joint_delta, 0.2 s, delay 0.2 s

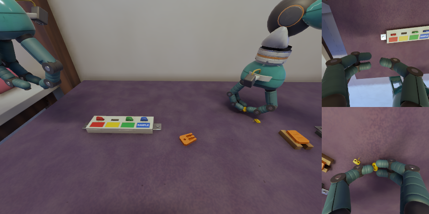R joints 74 59 -76 89 -97 73 -172, 498 -258 12, 0 0 -100, 78 63 0, 4, tips 0 -12 130, 12 9 130, -12 9 130. L joints 76 71 -64 115 -91 87 -40, 415 240 132, -1 0 -100, -18 -98 0, 16, tips 0 17 130, 12 -16 130, -12 -16 130. Torso joints 476. Base. Head 0 36. Camera 195 0 244, 81 0 -59, 0 -100 0

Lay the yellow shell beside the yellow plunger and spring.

R500500500500500500500508t500495500i500505500m500505500 L500500500500500500500501t500499500i500500500m500501500 B500500500 E500499
